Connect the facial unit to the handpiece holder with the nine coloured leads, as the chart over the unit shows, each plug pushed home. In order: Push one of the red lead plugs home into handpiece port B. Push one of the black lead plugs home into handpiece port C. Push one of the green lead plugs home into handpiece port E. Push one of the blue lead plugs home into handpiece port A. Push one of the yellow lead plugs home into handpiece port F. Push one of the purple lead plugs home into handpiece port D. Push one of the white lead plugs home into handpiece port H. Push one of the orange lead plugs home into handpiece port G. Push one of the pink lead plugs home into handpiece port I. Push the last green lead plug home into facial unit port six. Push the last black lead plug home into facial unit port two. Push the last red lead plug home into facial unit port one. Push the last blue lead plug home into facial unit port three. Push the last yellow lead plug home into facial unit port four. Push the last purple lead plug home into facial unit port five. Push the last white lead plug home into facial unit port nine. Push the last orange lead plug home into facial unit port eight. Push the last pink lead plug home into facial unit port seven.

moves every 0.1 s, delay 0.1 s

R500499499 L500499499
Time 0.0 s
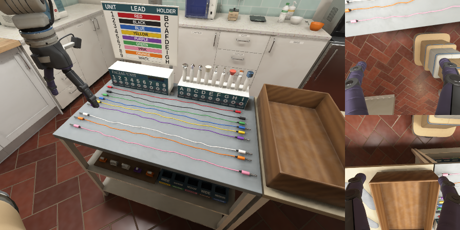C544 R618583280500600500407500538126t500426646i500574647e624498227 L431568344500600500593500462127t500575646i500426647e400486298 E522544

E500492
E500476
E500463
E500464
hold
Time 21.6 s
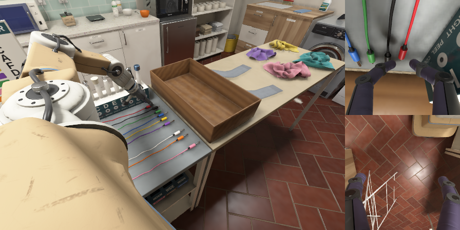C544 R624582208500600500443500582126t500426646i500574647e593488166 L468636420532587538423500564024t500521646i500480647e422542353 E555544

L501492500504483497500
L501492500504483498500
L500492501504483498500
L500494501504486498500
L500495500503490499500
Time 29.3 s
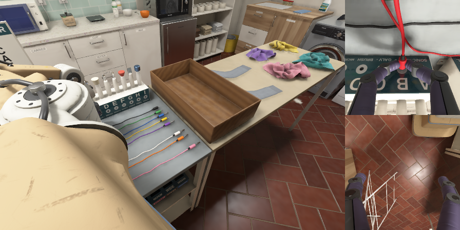C544 R625583208500600500443500582126t500426646i500574647e594488166 L406633386472589536422500438007t500512645i500489646e397541325 E555544

L497499503t500482491i500527486
Lt500479489i500531482
Lt500476487i500534479
Lt500474485i500537475
Lt500472484i500539473
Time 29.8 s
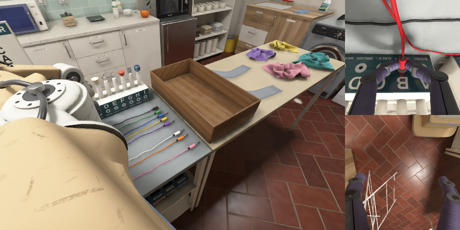C544 R624583208500600500443500582126t500426646i500574647e594488166 L405633387472589536421500438006t500511645i500489646e397542325 E555544

hold
Lt500483491i500526486
L499499500500500500500t500498499i500505498
Lt500502500i500499500
Lt500504500i500497500
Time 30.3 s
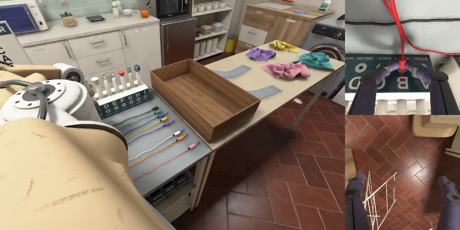C544 R624583208500600500443500582126t500426646i500574647e594488166 L405633387472589535421500438009t500513645i500488646e397542325 E555544

Lt500505500i500494500
Lt500506500i500493500
Lt500504501i500495501
hold
L500498498
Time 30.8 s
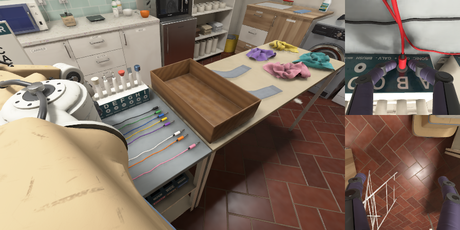C544 R625583208500600500443500582126t500426646i500574647e594488166 L405633387472589535421500438023t500519646i500481647e397542325 E555544

hold
L500499498500501500500
L500501497500505500500
L500502497500507500500
L500501498
hold
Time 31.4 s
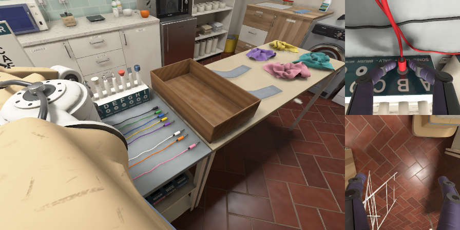C544 R625583208500600500443500582126t500426646i500574647e594488166 L405635387474589537417500443023t500519646i500481647e396542323 E555544

hold
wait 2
Lt500495500i500506500
hold
Lt500495500i500506500
Lt500497500
